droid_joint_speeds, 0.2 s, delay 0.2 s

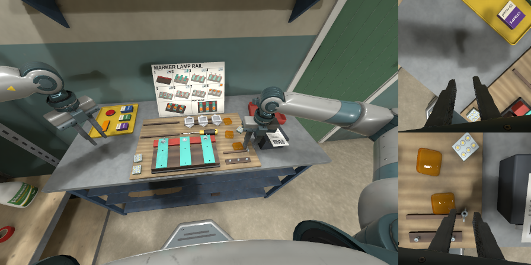R joints 74 59 -80 126 81 -92 76, 480 -294 54, 0 0 -100, -17 -99 0, 33. L joints 116 62 -118 117 -82 81 -77, 517 368 148, 0 0 -100, 78 -62 0, 33. Torso joints 637. Base. Camera 132 -8 579, 65 -7 -76, -11 -99 0

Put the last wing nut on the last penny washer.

[-0.08, 0.02, -0.03, 0.02, -0.09, 0.06, 0.01, 0.91, 0.00, 0.00, 0.00, 0.00, 0.00, 0.00, 0.00, 0.74, 0.000, 0.000, 0.000, 0.00]
